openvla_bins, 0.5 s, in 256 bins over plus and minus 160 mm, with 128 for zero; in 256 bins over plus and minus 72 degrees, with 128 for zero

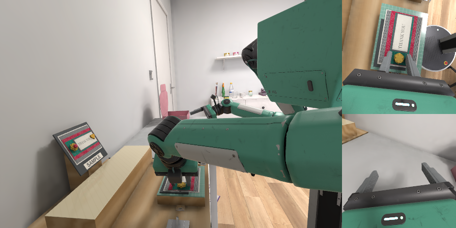R 142 27 1130, -94 35 4, -16 -54 83, 110. L 29 198 554, 16 71 68, 98 -5 -19, 35. Base. Camera 354, -7 -98 -19

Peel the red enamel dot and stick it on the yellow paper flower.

128 128 128 128 128 128 255 125 106 149 128 128 128 77 128 128 128
